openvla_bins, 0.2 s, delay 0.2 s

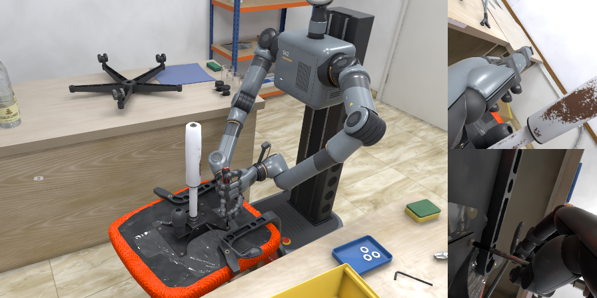R 11 238 1299, -34 81 -48, 93 21 -30, 4, tips 17 36 123, 24 57 125, 6 56 124, -13 56 121. L -22 94 1212, -99 -7 10, 13 -61 78, 0, tips 67 -95 79, 27 -81 105, 6 -85 111, -16 -79 105. Camera 1584, 3 -84 -54

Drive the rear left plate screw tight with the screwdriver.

128 128 128 128 128 128 8 128 128 128 128 128 128 128 128 128 128 128 128 128 128 129 128 126 127 0 128 128 128 128 128 128 128 128 128 128 128 128
